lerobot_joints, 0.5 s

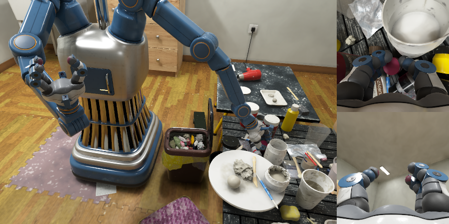R joints 6 112 49 53 -93 -106 66, 528 121 537, 19 13 97, 58 -82 0, 52, tips 0 -38 116, 15 36 117, -15 37 117. L joints 79 93 -3 36 29 -11 47, 144 785 43, 5 64 -76, 92 -33 -22, 17, tips 0 22 116, 15 -10 112, -15 -25 117. Torso joints 14. Camera 984 480 777, -80 -14 -59, -18 98 1
{"right_j1.pos": 5.8, "right_j2.pos": 112.4, "right_j3.pos": 49.2, "right_j4.pos": 53.0, "right_j5.pos": -92.5, "right_j6.pos": -106.4, "right_j7.pos": 65.6, "right_grip.pos": 46, "right_thumb_x.pos": 0.0, "right_thumb_y.pos": -38.3, "right_thumb_z.pos": 115.8, "right_index_x.pos": 14.8, "right_index_y.pos": 36.5, "right_index_z.pos": 117.1, "right_middle_x.pos": -15.1, "right_middle_y.pos": 36.9, "right_middle_z.pos": 117.0, "left_j1.pos": 79.0, "left_j2.pos": 93.2, "left_j3.pos": -3.2, "left_j4.pos": 36.4, "left_j5.pos": 28.5, "left_j6.pos": -10.6, "left_j7.pos": 46.9, "left_grip.pos": 15, "left_thumb_x.pos": 0.0, "left_thumb_y.pos": 21.9, "left_thumb_z.pos": 115.6, "left_index_x.pos": 15.3, "left_index_y.pos": -10.1, "left_index_z.pos": 112.1, "left_middle_x.pos": -15.1, "left_middle_y.pos": -24.8, "left_middle_z.pos": 117.3, "t1.pos": 13.6}

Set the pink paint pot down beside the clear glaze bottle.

{"right_j1.pos": 5.7, "right_j2.pos": 112.4, "right_j3.pos": 49.2, "right_j4.pos": 52.9, "right_j5.pos": -92.5, "right_j6.pos": -106.4, "right_j7.pos": 65.6, "right_grip.pos": 46, "right_thumb_x.pos": 0.0, "right_thumb_y.pos": -38.7, "right_thumb_z.pos": 115.8, "right_index_x.pos": 14.8, "right_index_y.pos": 37.0, "right_index_z.pos": 117.0, "right_middle_x.pos": -15.3, "right_middle_y.pos": 36.5, "right_middle_z.pos": 116.9, "left_j1.pos": 79.0, "left_j2.pos": 93.5, "left_j3.pos": -3.4, "left_j4.pos": 36.0, "left_j5.pos": 28.8, "left_j6.pos": -10.4, "left_j7.pos": 46.8, "left_grip.pos": 17, "left_thumb_x.pos": 0.0, "left_thumb_y.pos": 23.6, "left_thumb_z.pos": 115.8, "left_index_x.pos": 15.4, "left_index_y.pos": -11.6, "left_index_z.pos": 112.1, "left_middle_x.pos": -15.2, "left_middle_y.pos": -26.0, "left_middle_z.pos": 117.4, "t1.pos": 13.5}
